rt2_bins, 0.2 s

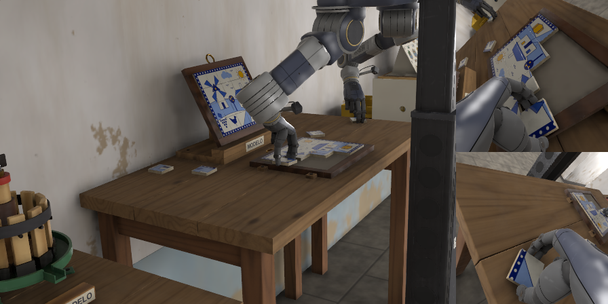R 334 -510 14, 0 0 -100, -59 81 0, 50, tips 15 16 124, 23 81 125, 6 80 125, -10 40 61, -21 40 56. L 289 132 30, 0 6 -100, -1 100 6, 54, tips 15 -10 124, 24 -79 126, 7 -79 126, -10 -43 55, -22 -42 51. Base. Camera -541 1540 522, 57 -77 -27, -81 -58 -5

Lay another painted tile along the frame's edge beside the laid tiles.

0 128 128 128 128 128 128 163 128 130 128 128 126 128 128 125 128 128 128 126 129 129 127 127 128 131 104 128 128 80 128 133 128 128 123 128 128 123 128 128 129 130 128 128 128 128 128 128
